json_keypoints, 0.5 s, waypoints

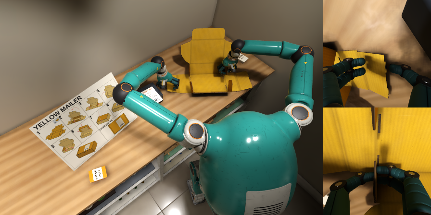R 559 -134 33, 11 0 -99, 6 100 0, 0, tips 0 -10 127, 12 5 130, -12 5 129. L 509 233 20, -1 -31 -95, 32 90 -30, 47, tips 0 33 130, 12 -31 131, -12 -31 131. Base. Camera -214 411 976, 52 -9 -85, -17 -98 0
{"right": {"points": [545.7, -133.3, 152.1, 558.6, -143.8, 32.9, 559.8, -123.8, 32.9], "thumb": [0.0, -10.5, 126.8], "index": [11.5, 5.3, 130.5], "middle": [-11.5, 4.8, 128.7]}, "left": {"points": [510.0, 270.6, 133.8, 519.9, 263.2, 9.8, 498.8, 202.8, 29.8], "thumb": [0.0, 32.8, 129.7], "index": [11.5, -31.3, 130.9], "middle": [-11.5, -31.4, 130.8]}, "base": [0.0, 0.0, 0.000]}

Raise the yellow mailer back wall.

{"right": {"points": [534.4, -131.6, 128.2, 545.3, -142.8, 8.8, 546.4, -122.8, 8.7], "thumb": [0.0, 5.5, 117.0], "index": [11.5, -9.8, 120.7], "middle": [-11.5, -8.0, 121.5]}, "left": {"points": [511.7, 270.4, 133.2, 521.4, 263.0, 9.2, 500.4, 202.8, 29.2], "thumb": [0.0, 33.0, 129.7], "index": [11.5, -31.4, 130.8], "middle": [-11.5, -31.5, 130.8]}}
